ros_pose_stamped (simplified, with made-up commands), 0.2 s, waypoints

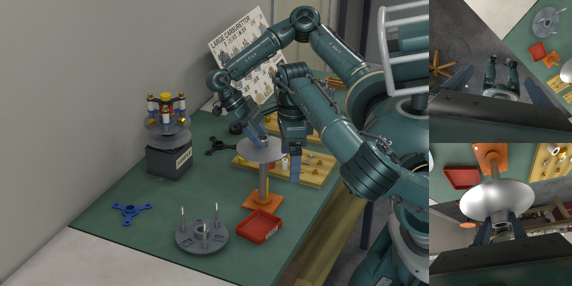R 356 -284 228, -56 30 -77, -47 -88 0, 38. L 340 93 393, 0 0 -100, 0 -100 0, 110. Base. Camera 566 1320 1198, -4 -85 -52, -100 6 -2
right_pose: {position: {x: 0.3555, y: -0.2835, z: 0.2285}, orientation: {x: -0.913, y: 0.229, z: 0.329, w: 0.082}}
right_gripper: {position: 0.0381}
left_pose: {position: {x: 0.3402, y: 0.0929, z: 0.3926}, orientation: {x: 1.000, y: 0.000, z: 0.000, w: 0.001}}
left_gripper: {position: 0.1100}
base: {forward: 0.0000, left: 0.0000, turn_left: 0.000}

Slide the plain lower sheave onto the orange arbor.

right_pose: {position: {x: 0.3523, y: -0.2845, z: 0.2305}, orientation: {x: -0.937, y: 0.088, z: 0.337, w: 0.031}}
right_gripper: {position: 0.0000}
left_pose: {position: {x: 0.3399, y: 0.0931, z: 0.3926}, orientation: {x: 1.000, y: 0.000, z: 0.000, w: 0.001}}
base: {forward: -0.0002, left: -0.0001, turn_left: 0.000}
